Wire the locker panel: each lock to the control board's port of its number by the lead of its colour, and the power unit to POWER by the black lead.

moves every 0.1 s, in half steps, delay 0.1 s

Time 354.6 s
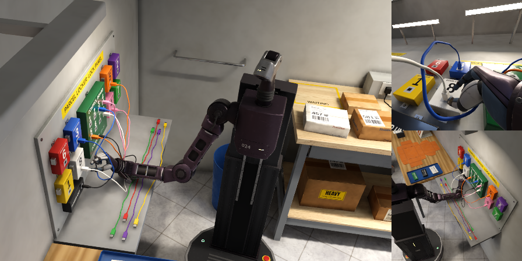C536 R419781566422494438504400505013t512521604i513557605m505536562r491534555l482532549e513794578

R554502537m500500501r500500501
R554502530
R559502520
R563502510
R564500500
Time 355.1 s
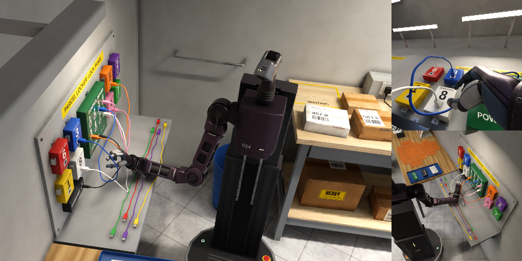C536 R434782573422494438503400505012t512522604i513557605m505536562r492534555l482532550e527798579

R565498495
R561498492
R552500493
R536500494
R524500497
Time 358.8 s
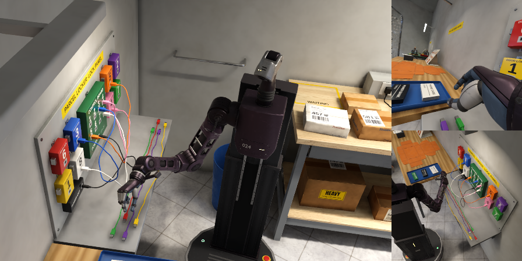C536 R459792515511573432429458444012t512522604i513557605m505536562r492534555l482532550e516797597

R492518486512522478500
R486518504509528480500
R482516513507534484500
R481518519506536487500e516506488
R480518522506536487500e503502505
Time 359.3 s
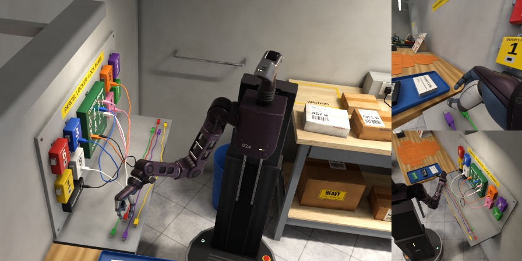C536 R455797515510576436411477460012t512522604i513557605m505536562r492534555l482532550e520798589

R479518523508538486500e500500507
R480516522508538486500e500500500
R481516519506538487500e500500493
R481518519506536487500e497500492
R481522519504534488500e496498493
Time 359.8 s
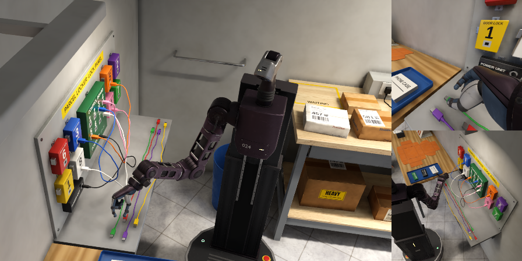C536 R449802520499580439401491490012t512522604i513557605m505536562r492534555l482532550e520798589

R483526518504530488500e499498491
R488530515504524491500e498498497
R494532509503518493500e495498508
R496530505e497500511
R499526503e501502506
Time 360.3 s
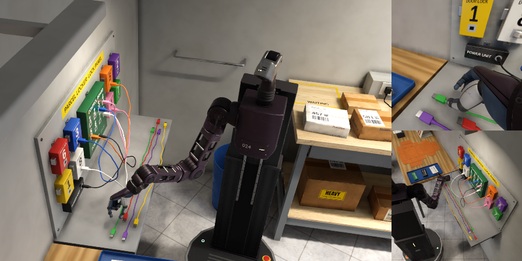C536 R445810524493582443401500512012t512522604i513557605m505536562r492534555l482532550e519797590

R501516502e504502502
R502508499
hold
hold
hold
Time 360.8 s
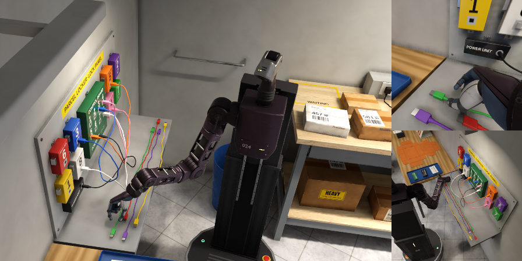C536 R445813524493582443401500512012t512522604i513557605m505536562r492534555l482532550e520798590

R502504492502502499500
R501510483
R499518472
R499524468501502502500
R498526471e492496486
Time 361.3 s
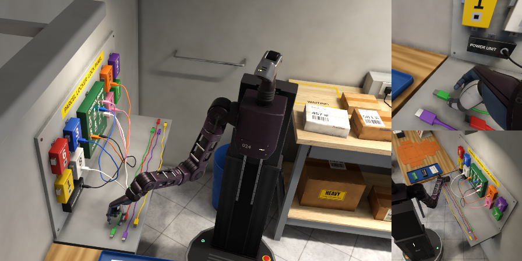C536 R444817519492582444401500513012t512522604i513557605m505536562r492534555l482532550e520797585

R499524479e488496496
R500518488e489496502
R501512494e490498504
R502506499e493498504
Re497500502
